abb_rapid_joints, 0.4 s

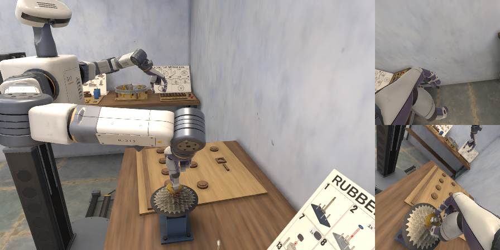R joints 96 64 -102 63 132 -92 -101, 524 -450 161, 0 1 -100, -14 99 1, 13, tips 15 27 124, 15 67 125, 6 43 74, -10 40 66, -22 39 59. L joints 81 79 -68 129 61 -94 76, 467 361 237, 1 -1 -100, -86 -50 -1, 55, tips 15 -12 124, 24 -82 125, 7 -82 125, -10 -40 66, -21 -39 59. Torso joints 688. Base. Camera 513 -963 526, 9 93 -36, 100 -9 0
T_ROB_R: MoveAbsJ [95.6,64.2,-101.7,62.7,132.3,-92.1,-100.7], vmax, fine, tool0;
T_ROB_R: g_MoveTo 13.5;
T_ROB_R: Set_thumb [14.9,26.7,124.4];
T_ROB_R: Set_index [15.2,67.1,125.3];
T_ROB_R: Set_middle [6.2,43.2,74.1];
T_ROB_R: Set_ring [-9.7,40.3,65.7];
T_ROB_R: Set_little [-21.6,39.0,59.1];
T_ROB_L: MoveAbsJ [81.4,78.7,-67.7,129.4,60.8,-93.6,76.5], vmax, fine, tool0;
T_ROB_L: g_MoveTo 55.0;
T_ROB_L: Set_thumb [15.0,-11.8,124.2];
T_ROB_L: Set_index [23.8,-81.9,125.4];
T_ROB_L: Set_middle [6.6,-81.7,125.5];
T_ROB_L: Set_ring [-9.8,-40.0,66.0];
T_ROB_L: Set_little [-21.1,-39.3,59.2];
Set_torso [687.5];
Set_base [0.0,0.0,0.0];

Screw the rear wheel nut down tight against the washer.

T_ROB_R: MoveAbsJ [95.5,66.5,-101.2,65.8,132.2,-87.4,-94.6], vmax, fine, tool0;
T_ROB_R: g_MoveTo 6.0;
T_ROB_R: Set_thumb [14.9,31.7,124.4];
T_ROB_R: Set_index [15.2,63.1,125.3];
T_ROB_R: Set_middle [6.1,43.9,73.7];
T_ROB_R: Set_ring [-9.8,40.3,65.8];
T_ROB_R: Set_little [-21.5,38.8,58.9];
T_ROB_L: g_MoveTo 55.7;
T_ROB_L: Set_thumb [15.1,-11.8,124.2];
T_ROB_L: Set_index [23.7,-82.1,125.4];
T_ROB_L: Set_middle [6.6,-81.9,125.5];
T_ROB_L: Set_ring [-9.9,-40.2,65.6];
T_ROB_L: Set_little [-21.3,-39.8,58.8];
Set_base [0.0,0.2,0.0];
